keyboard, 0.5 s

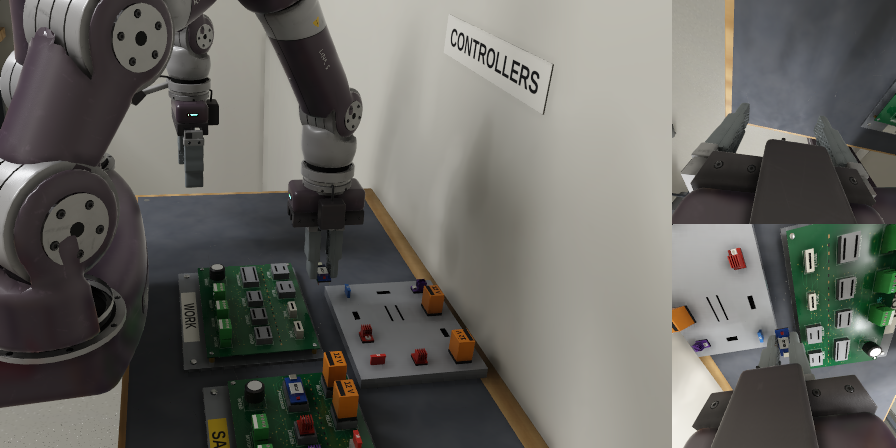R 12 478 855, 1 100 -1, -98 0 -22, 17. L -216 443 1106, -1 100 0, 29 0 -96, 94. Base. Camera 540, 3 43 90, 100 -7 0

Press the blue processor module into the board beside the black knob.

R> a88 f7 w28 x17
